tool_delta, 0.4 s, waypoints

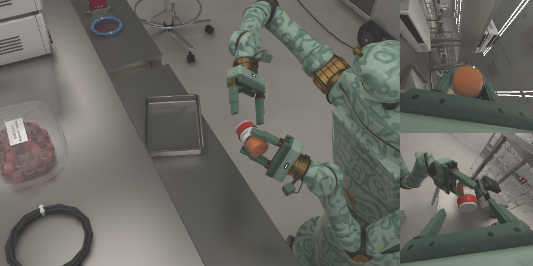R 120 877 891, 0 42 -91, -67 -67 -31, 99. L 122 893 811, -89 -27 37, 35 -93 15, 55. Camera 1170, 0 73 69, 100 1 0

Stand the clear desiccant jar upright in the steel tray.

R502501576500500500485 L501500500500500500490
